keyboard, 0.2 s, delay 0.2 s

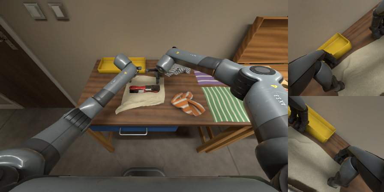R 93 537 576, 1 100 1, 4 -1 100, 57, tips 17 10 124, 27 84 125, 6 84 124, -16 84 121. L -96 537 593, 0 100 0, 0 0 -100, 58, tips 17 -10 124, 27 -83 125, 6 -84 125, -16 -84 121. Base. Head 0 52. Camera 1416, 0 79 62, 100 0 0

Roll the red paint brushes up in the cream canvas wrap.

R> f6 w1 L> f6 w2
